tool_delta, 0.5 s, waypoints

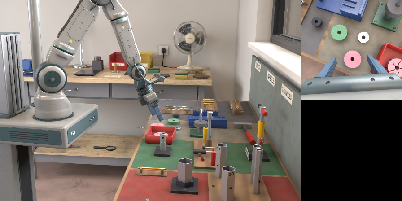R 27 462 1580, 39 91 14, 33 0 -94, 84. Base. Camera 522, 0 24 97, 100 0 0

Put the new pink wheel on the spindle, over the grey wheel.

R489501526500500500493
